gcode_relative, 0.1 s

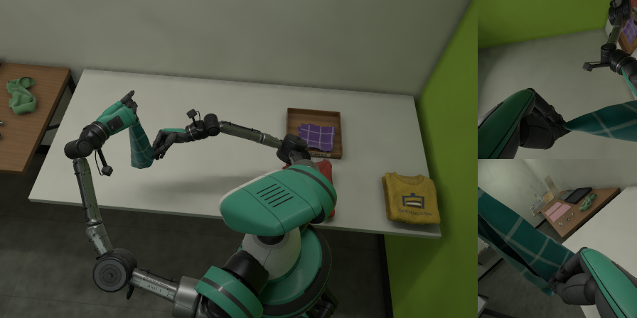R 558 -61 1089, 3 95 -32, 98 -8 -15, 0, tips 13 49 123, 22 53 126, 2 49 125, -13 47 122, -28 49 110. L 593 -36 1323, 59 -69 -41, 61 72 -32, 0, tips 14 -43 124, 21 -51 126, 4 -47 126, -12 -47 122, -27 -85 110. Base. Camera -142 454 2262, 32 -47 -82, -81 -59 2

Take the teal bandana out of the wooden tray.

T1 G91 G1 X1.8 Y-3.7 Z-0.1 A-1.0 B-0.9 C0.4 S0.0
T2 G91 G1 X-1.0 Y0.0 Z-1.2 A-1.1 B1.7 C2.2 S0.0
